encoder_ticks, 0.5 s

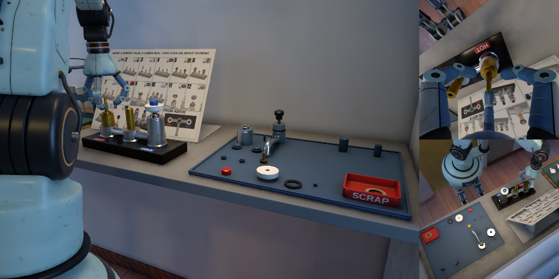R joints -38 13 100 -8 58 10, 360 281 119, 0 0 -100, 85 53 0, 46, tips 0 -33 135, 26 15 132, -26 15 133. Torso joints 193. Base. Camera -257 -404 308, 83 46 -32, 48 -88 -2
1614,2200,3188,1962,2712,2156,46,0,-33,135,26,15,132,-26,15,133,193,0,0,2048

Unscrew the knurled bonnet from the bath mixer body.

1620,2230,3217,1959,2654,2328,45,0,-31,133,27,15,132,-27,16,133,193,0,0,2048
